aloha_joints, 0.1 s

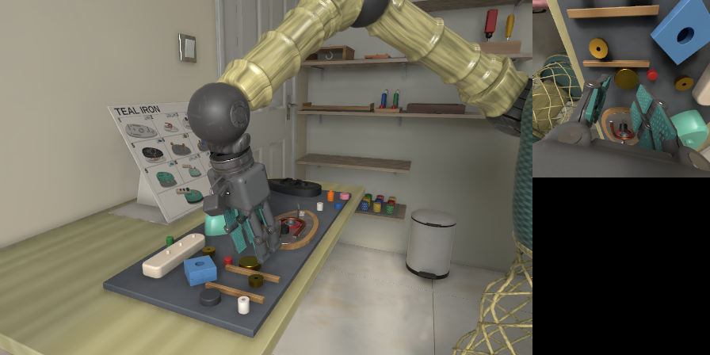R joints 121 -1 40 76 -38 -76 5, 788 53 54, -23 -20 -95, 65 -76 0, 44. Torso joints 511. Camera 830 581 306, -11 -96 -25, -99 12 0
[2.104, -0.011, 0.691, 1.318, -0.659, -1.335, 0.086, 0.39, 0.511]

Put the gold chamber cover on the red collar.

[2.096, -0.011, 0.685, 1.321, -0.662, -1.322, 0.087, 0.39, 0.511]
